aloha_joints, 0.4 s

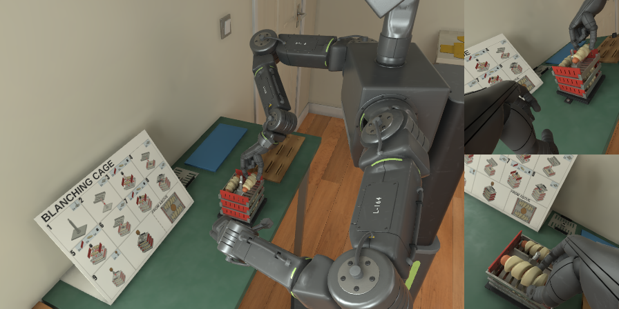R joints 90 29 -121 133 35 -76 144, 377 -32 141, -7 34 -94, 94 -30 -17, 14, tips 13 20 104, 12 56 105, 5 38 52, -9 36 47, -18 35 43. L joints 48 76 -78 116 106 -28 -24, 399 204 133, -15 -34 -93, -70 70 -14, 18, tips 14 -18 90, 14 -61 91, 5 -36 62, -8 -34 56, -18 -33 50. Torso joints 847. Base. Camera 279 813 855, 15 -79 -59, -99 -14 -5
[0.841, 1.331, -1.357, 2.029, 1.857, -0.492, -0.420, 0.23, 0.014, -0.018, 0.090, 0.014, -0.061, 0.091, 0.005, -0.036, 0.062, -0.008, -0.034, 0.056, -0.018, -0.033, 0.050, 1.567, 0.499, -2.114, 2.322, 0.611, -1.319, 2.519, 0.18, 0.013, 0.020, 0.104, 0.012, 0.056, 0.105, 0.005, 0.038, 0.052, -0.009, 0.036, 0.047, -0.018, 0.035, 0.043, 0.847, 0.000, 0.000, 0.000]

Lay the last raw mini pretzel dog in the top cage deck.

[0.841, 1.330, -1.357, 2.029, 1.857, -0.492, -0.420, 0.23, 0.014, -0.017, 0.090, 0.013, -0.061, 0.091, 0.005, -0.036, 0.062, -0.008, -0.034, 0.056, -0.018, -0.033, 0.050, 1.539, 0.504, -2.141, 2.289, 0.563, -1.273, 2.486, 0.00, 0.012, 0.026, 0.103, 0.013, 0.048, 0.103, 0.005, 0.037, 0.053, -0.009, 0.036, 0.047, -0.018, 0.035, 0.043, 0.847, 0.000, 0.000, 0.000]
